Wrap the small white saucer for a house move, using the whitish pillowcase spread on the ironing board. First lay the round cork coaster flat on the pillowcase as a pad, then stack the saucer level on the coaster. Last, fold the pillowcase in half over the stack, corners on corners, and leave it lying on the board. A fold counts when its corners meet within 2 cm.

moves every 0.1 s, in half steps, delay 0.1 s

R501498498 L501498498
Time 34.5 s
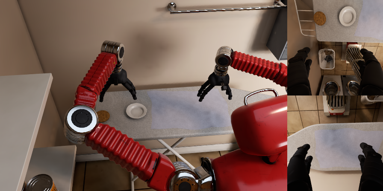C544 R584717477500600500400500491126t518426647i518574647m482574647r482426647e657668441 L468692452500600500600500509126t518574647i518426647m482426647r482574647e449647374

hold
Re500498500 Le498496499
R501498498e501492498 L499498497e496490498
Re501488498 Le497484497
Re501486498 L501500498e497482497
Re501484498 Le497478497
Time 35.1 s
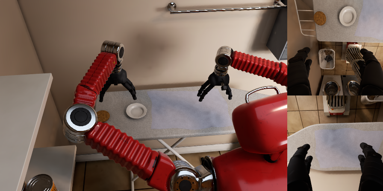C544 R584717477500600500400500491126t518426647i518574647m482574647r482426647e658666441 L467692452500600500600500509126t518574647i518426647m482426647r482574647e448644374

Re501482498 Le496476498
Re501482498 Le494474498
Re501480498 Le495472496
Re501480498 Le497472497
Re501482498 Le496476498
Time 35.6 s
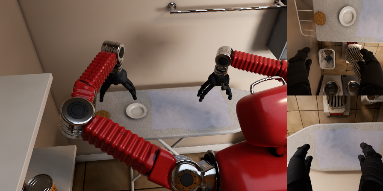C544 R584717476500600500400500491126t518426647i518574647m482574647r482426647e658660440 L468692452500600500600500509126t518574647i518426647m482426647r482574647e447637373

Re499482497 L499496497e496478498
R499496497e499486497 Le496480498
R499496497e498490499
Re498492499 L501496498
Re500496500 Le500494500
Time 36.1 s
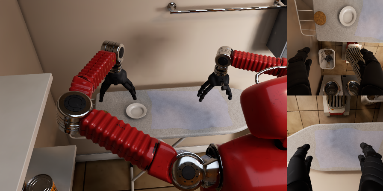C544 R584717477500600500400500491126t518426647i518574647m482574647r482426647e657657440 L467692452500600500600500509126t518574647i518426647m482426647r482574647e446632373

hold
hold
hold
hold
R505498498500494500500t500501500 L494506504502496501500t500499500i500501500m500501500r500499500
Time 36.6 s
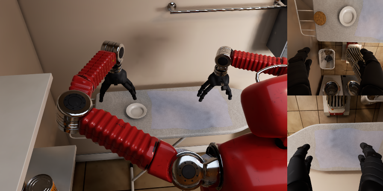C544 R584717477500600500400500491126t518426647i518574647m482574647r482426647e657656440 L467692452500600500600500509126t518574647i518426647m482426647r482574647e446632373

R508502497500488500500t500504500i500496500m500496500r500504500 L486518513506492502500t500496500i500504500m500504500r500496500e496520505
R512506497500480500500t500507500i500493500m500493500r500507500 L472536525507484503500t500492500i500508500m500508500r500492500e496526509
R519508497500472500500t500510500i500490500m500490500r500510500 L460550533510478507500t500490500i500510500m500510500r500490500e497528512
R521510496500468500500t500510500i500490500m500490500r500510500 L455560540512476507500t500490500i500510500m500510500r500490500e498532514
R523510497500466500500t500509500i500489500m500489500r500511500 L452564541514474508500t500492500i500510500m500510500r500490500e499532517
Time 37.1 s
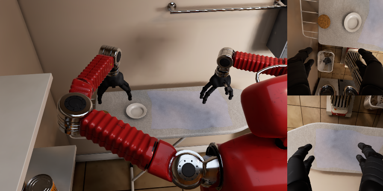C544 R587718476500600500403500477117t518433647i518567647m482567647r482434647e660657440 L462700458497600504598502520116t518566647i518434647m482434647r482566647e446637375

R523510497500464500500t500506500i500489500m500489500r500511500 L452564543514474508500t500494500i500511500m500511500r500489500
R523510497500464500500t500505500i500489500m500489500r500511500 L451564544515474506500t500495500i500511500m500511500r500489500
R521512496500466500500t500505500i500489500m500489500r500511500 L453564543515474506500t500494500i500511500m500511500r500489500
R523512497500466500500t500506500i500489500m500489500r500511500 L452564543516474509500t500493500i500511500m500511500r500489500
R524512495500466500500t500507500i500489500m500489500r500511500 L452564543516474509500t500492500i500511500m500511500r500489500
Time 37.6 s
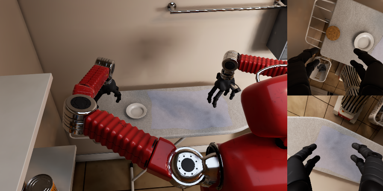C544 R594723476500600500417500444087t518446647i518549647m482549647r482451647e667660438 L447720472488598515589504546086t518554647i518451647m482451647r482549647e448645383

R522510494500466500500t500508500i500489500m500489500r500511500 L453562543514472508500t500492500i500505500m500505500r500495500
R523510497500466500500t500509500i500496500m500496500r500504500 L453564545514472508500t500492500i500505500m500505500r500495500
R523512497500464500500t500509500i500495500m500495500r500505500 L453564545514474508500t500492500i500503500m500503500r500496500
R521512496500466500500t500509500i500496500m500496500r500504500 L454562541514476508500t500501500i500505500m500505500r500495500
R523512497500466500500t500504500 L458558539512478507500t500489498i500521496m500521496r500479496
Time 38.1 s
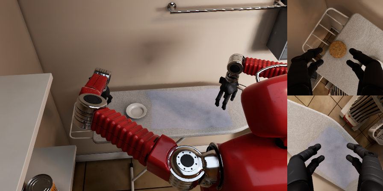C544 R600726475500600500441500420063t518459647i518538647m482538647r482462647e673662437 L434738484476595522574503567065t518542647i518461647m482461647r482539647e455655395

R524510495500464500500t500505500e520500493 L462554534511482505500t500498500i500501500m500501500r500499500
R524510495500466500500t500503499i500495499m500495499r500505499e520498493 L470546531511484505500i500500499m500500499r500501500
R523510497500466500500t500509498i500488497m500488497r500512497 L475532522508488506500t500501500i500490501m500490501r500510501
R523510497500466500500t500501500i500501500m500501500r500499500 L486518513505494504500
R523510497502466501500 L493506506t500499500
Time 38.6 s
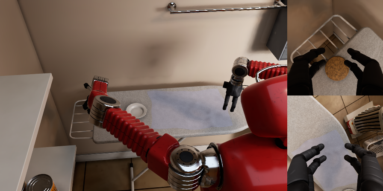C544 R605730475500600500467500406049t518466646i518531646m482531646r482469646e677662435 L425751492469592525564500577057t518539647i518466646m482466646r482535646e462665403

R522512494502464501500t500497501
R522512494500466500500
R519510495500470500500i500501500m500501500
R516506498500476500500
R510502498500486500500
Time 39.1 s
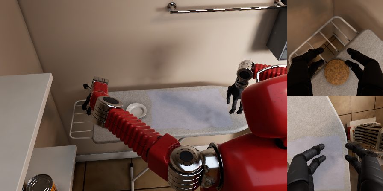C544 R612734474499600500501500400054t518465647i518535647m482535647r482465647e683664433 L424752493468591526563500577060t518538647i518462646m482462646r482538646e464666404

R503500497500494500500
hold
L501498498
hold
hold
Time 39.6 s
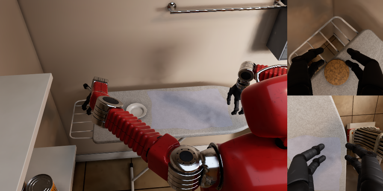C544 R613735474499600500505500400054t518465647i518535647m482535647r482465647e683665432 L424752493468591526563500577060t518538647i518462646m482462646r482538646e464666404

hold
R501494498 L501494498
R499492497
L500494496
hold
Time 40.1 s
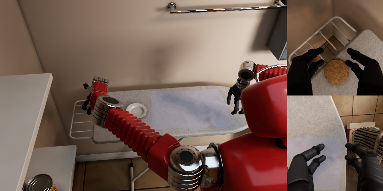C544 R613734474499600500505500400054t518465647i518535647m482535647r482465647e683664432 L425752493468591526563500577060t518538647i518462646m482462646r482538646e463666404

hold
hold
L502500501
L501502503
L502504505501502498500
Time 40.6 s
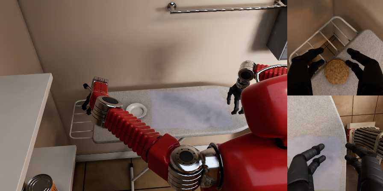C544 R612734474499600500505500400054t518465647i518535647m482535647r482465647e683664432 L425752493468591526563500577060t518538647i518462646m482462646r482538646e463666404

L504504506
L504504506500502500500
L502506505500502500500
L501508503500502500500
L500506500
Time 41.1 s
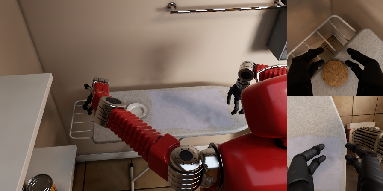C544 R612734474499600500505500400054t518465647i518535647m482535647r482465647e683664432 L425754495469592526565500576060t518538647i518462646m482462646r482538646e466670407

L501506498
L501508498
L501508498
R501498498 L500508500
L498508499
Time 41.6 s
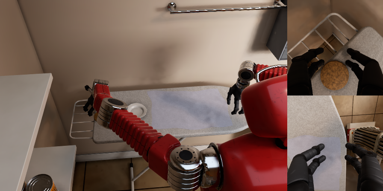C544 R612734474499600500505500400054t518465647i518535647m482535647r482465647e683664432 L425757495469591526565500576060t518538647i518462646m482462646r482538646e468672407

L501508498
L501508498
L501508498
L501496498r500501501
hold
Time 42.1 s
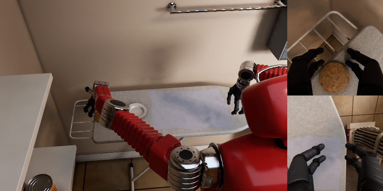C544 R613734473499600500505500400054t518465647i518535647m482535647r482465647e683664432 L425759495470591527565499576060t518538647i518462646m482462646r482537646e469674408

hold
hold
L499498497
hold
hold
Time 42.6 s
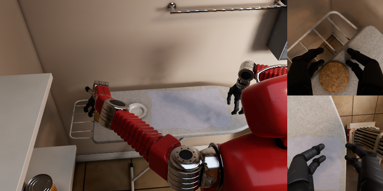C544 R613734474499600500505500400054t518465647i518535647m482535647r482465647e683664432 L425759495469591527565500576060t518538647i518462646m482462646r482538647e469673408

L503498493
L509498489
L519498480498502499500
L530498471
L542498461495502496500
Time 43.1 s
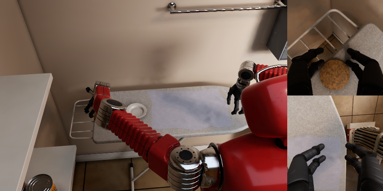C544 R613734474499600500505500400054t518465647i518535647m482535647r482465647e683664432 L428759492470592526565500576060t518538647i518462646m482462646r482538647e463669404

L550498454492502492500r500499500
L554500449491500492500
L554500449491500490500
L554500449491502490500m500500501
L553500451491502490500
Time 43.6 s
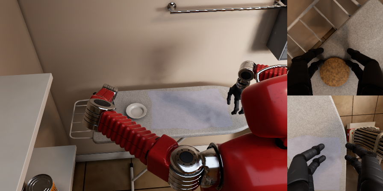C544 R613734474499600500505500400054t518465647i518535647m482535647r482465647e683664432 L442759480476595521566500575060t518538647i518462646m482462646r482538647e455662395

L553500451491500490500
L555500452491500492500m500501500e483498473
L553500453491502492500e484506476
L547500455493500491500e486502481
L542500461496500494500
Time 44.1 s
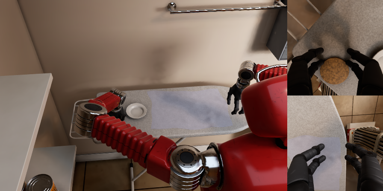C544 R613734474499600500505500400054t518465647i518535647m482535647r482465647e683665433 L457760467485598513567500574060t518538647i518462646m482462647r482538647e450661388

L536498467497500497500m500501500
L529498473
L522498479
L514492487
L508486492t500501500i500498501m500499500r500501500
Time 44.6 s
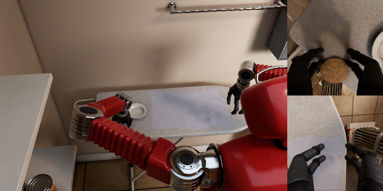C544 R613734474499600500505500400054t518465647i518535647m482535647r482465647e683665433 L465760459487598512567500574060t518538647i518462646m482462647r482538647e448660385

L503480497501496498500t500505500i500495501m500495500r500505500
L502478496503490497500t500508500i500492500m500491500r500509500
L504484491507482494500t500511500i500490500m500489500r500511500
L509494489508476491500t500511500i500488500m500488500r500512500
L513500486509472489500t500508500i500491500
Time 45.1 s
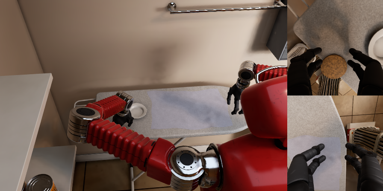C544 R613734474499600500505500400054t518465647i518535647m482535647r482465647e683665432 L467756458489598514559495581078t518548647i518453647m482453647r482547647e446659382

L513502484509470489500
L513504484509468489500t500502500
L513504484511470489500
L513502484510470491500e493500482
L513502484509470489500e493500482
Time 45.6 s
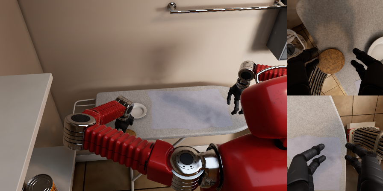C544 R613734474499600500505500400054t518465647i518535647m482535647r482465647e683664432 L470758454494598520533483593091t518554647i518447647m482447647r482553647e444660376

L515504485509470489500e493502482
L513506484509470489500
L513502484511470489500
L513502484510472491500
L510500487508478492500
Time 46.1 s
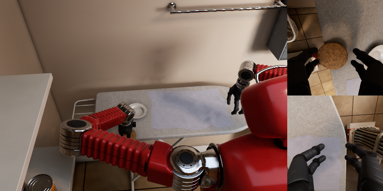C544 R613734474499600500505500400054t518465647i518535647m482535647r482465647e683665432 L474759450497596528503472596091t518554647i518447647m482447647r482554647e442662370

L508500492505484493500
L504500495
hold
hold
L498502499504498500500t500495500i500502500m500502500r500498500
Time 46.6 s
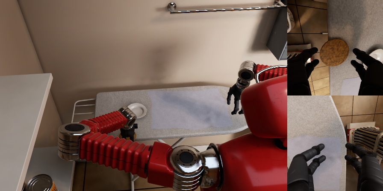C544 R613734474499600500505500400054t518465647i518535647m482535647r482465647e683665432 L476759449497595531492469595091t518554647i518447647m482447647r482554647e441662369

L496506498511498500500t500493500i500504500m500504500r500496500
L494510493519500501500t500494500
L495512487527500503500t500498500i500504500m500504500r500496500
L500508480532500502500i500504500m500504500r500496500
L502502475530500502500t500499500i500504500m500504500r500496500
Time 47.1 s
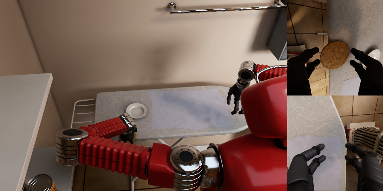C544 R613734474499600500505500400054t518465647i518535647m482535647r482465647e683665432 L474762448496589546492454588081t518548647i518451647m482451647r482549647e439665361

L502498479521500502500i500505500m500504500r500495500
L502498486514500502500t500497500i500505500m500505500r500495500
Lt500497500i500505500r500495500
Lt500497500i500505500m500505500r500495500
Lt500497500i500505500m500505500r500495500
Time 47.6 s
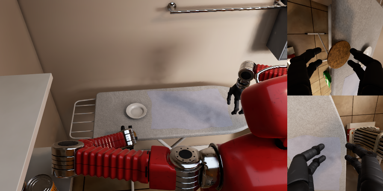C544 R613734474499600500505500400054t518465647i518535647m482535647r482465647e683665432 L475762445495581558493442581072t518545647i518457647m482457647r482543647e439666356

Lt500496500i500505500m500505500r500495500
Lt500495500i500505500m500505500r500495500
Lt500495500i500505500m500505500r500495500
Lt500495500i500505500m500505500r500495500
Lt500495500i500505500m500505500r500495500
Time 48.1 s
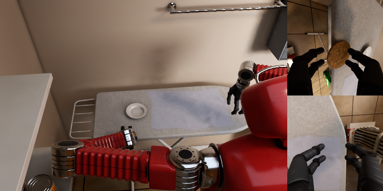C544 R613734474499600500505500400054t518465647i518535647m482535647r482465647e683665432 L475762445495581558493442581058t518539647i518464647m482464647r482536647e439666356

L501496498t500495500i500505500m500505500r500495500
Lt500495500i500505500m500505500r500495500
Lt500495500i500505500m500505500r500495500
Lt500495500i500506500m500506500r500495500
Lt500495500i500506500m500506500r500494500
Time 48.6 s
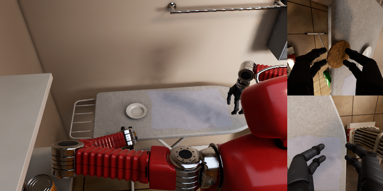C544 R613734474499600500505500400054t518465647i518535647m482535647r482465647e683665432 L475762445495581558493442581044t518531647i518471647m482471647r482529647e439666356

Lt500494500i500506500m500506500r500494500
Lt500494500i500506500m500506500r500494500
Lt500494500i500506500m500506500r500494500
Lt500494500i500506500m500506500r500494500
Lt500494500i500506500m500506500r500494500
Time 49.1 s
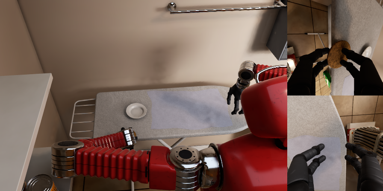C544 R613734474499600500505500400054t518465647i518535647m482535647r482465647e683665432 L475762445495581558493442581026t518522647i518480647m482479647r482520647e439666356

Lt500494500i500506500m500506500r500494500
Lt500494500i500506500m500506500r500497500
Lt500494499i500501499m500501499r500499499
Lt500498499i500504498m500505498r500494498
Lt500496498i500510496m500509496r500489496
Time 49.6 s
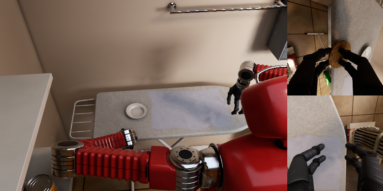C544 R613734474499600500505500400054t518465647i518535647m482535647r482465647e683665432 L475762445495581558493442581015t518515647i518484648m482484648r482518648e438666356

Lt500494497i500513495m500513495r500486495
L501500498500500500500i500512496m500512496
Li500510497m500510497r500487496
Li500509497
L499500497
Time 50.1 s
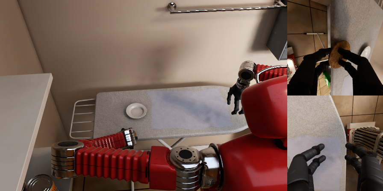C544 R613734474499600500505500400054t518465647i518535647m482535647r482465647e683665432 L475762445495580559493441580011t518514646i518487646m482486646r482517647e438666356

L499492497
L501482498
L501464498
L504448500
L515436511r500492497
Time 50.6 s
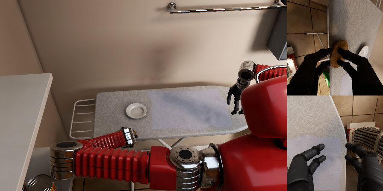C544 R613734474499600500505500400054t518465647i518535647m482535647r482465647e683665432 L475756445495581559493441581006t518512645i518490645m482490646r482511646e438664352

L529432523i500504498m500504498r500495498e501486513
L545434538m500504498e502482536
L557440550502500501500t500497499i500502499
L567458557
L573478559504500500500
